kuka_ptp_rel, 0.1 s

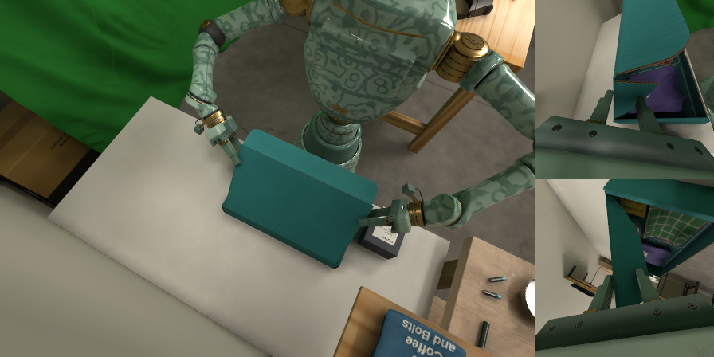R joints 41 55 -37 103 117 -65 -71, 508 -201 1016, 31 76 -57, -81 -10 -57, 40. L joints 100 66 -117 104 -43 31 54, 502 217 1013, 33 -76 -56, -80 8 -59, 41. Torso joints 366. Base. Camera 856 68 1864, -35 -17 -92, -47 88 2

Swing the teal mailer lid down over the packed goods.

R: PTP_REL {A1 -2.21, A2 0.50, A3 0.86, A4 1.14, A5 -1.19, A6 2.06, A7 -2.28}
R: GRIP(39.8)
L: PTP_REL {A1 -1.44, A2 1.07, A3 0.57, A4 1.46, A5 0.19, A6 -2.05, A7 -1.59}
L: GRIP(40.3)
